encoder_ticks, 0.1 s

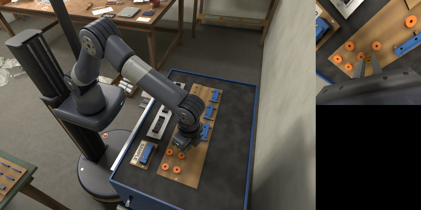R joints 13 47 62 0 70 9, 604 -120 39, 0 0 -100, 37 93 0, 21. Torso joints 541. Base. Camera 679 -470 678, -30 60 -74, 92 38 -7
2190,2585,2753,2049,2850,2153,21,541,0,0,2048

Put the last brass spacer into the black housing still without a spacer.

2170,2505,2890,2048,2797,2408,10,541,0,0,2048
